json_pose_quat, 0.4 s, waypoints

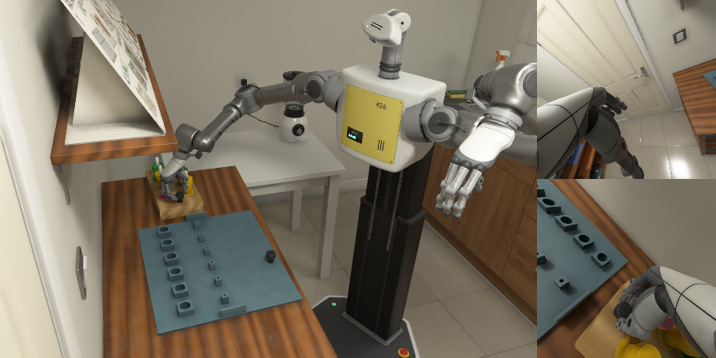R 505 -556 950, -24 5 -97, 95 -19 -24, 26, tips 15 29 134, 26 71 135, 7 71 135, -11 47 60. L 511 482 1426, 0 0 -100, -100 0 0, 104, tips 9 10 133, 25 -112 135, 7 -113 135, -11 -113 131. Base. Camera 1328 794 1901, -60 -63 -49, -73 68 2
{"right": {"position": [0.505, -0.556, 0.950], "rotation": [0.096, -0.767, -0.630, 0.074], "gripper": 0.026, "thumb": [0.015, 0.029, 0.134], "index": [0.026, 0.071, 0.135], "middle": [0.007, 0.071, 0.135], "ring": [-0.011, 0.047, 0.060]}, "left": {"position": [0.511, 0.482, 1.426], "rotation": [0.001, 0.707, -0.707, -0.001], "gripper": 0.104, "thumb": [0.009, 0.010, 0.133], "index": [0.025, -0.112, 0.135], "middle": [0.007, -0.113, 0.135], "ring": [-0.011, -0.113, 0.131]}, "base": [0.000, 0.000, 0.000]}

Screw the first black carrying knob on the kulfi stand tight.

{"right": {"position": [0.504, -0.556, 0.949], "rotation": [0.090, -0.725, -0.678, 0.082], "gripper": 0.029, "thumb": [0.015, 0.028, 0.134], "index": [0.026, 0.072, 0.135], "middle": [0.006, 0.072, 0.135], "ring": [-0.011, 0.046, 0.061]}, "left": {"position": [0.510, 0.483, 1.426], "rotation": [0.001, 0.707, -0.707, 0.000]}}
